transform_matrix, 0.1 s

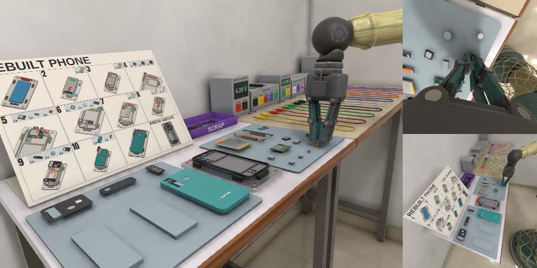R 619 -362 913, 0 14 -99, -100 3 0, 13. Camera 370 319 1140, 67 -69 -29, -73 -68 -7
matrix: -0.029 -1.000 0.002 0.619 -0.990 0.029 0.138 -0.362 -0.138 0.002 -0.990 0.913; gripper: 0.013

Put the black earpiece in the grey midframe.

matrix: -0.028 -1.000 0.002 0.619 -0.990 0.028 0.138 -0.362 -0.138 0.002 -0.990 0.914; gripper: 0.007
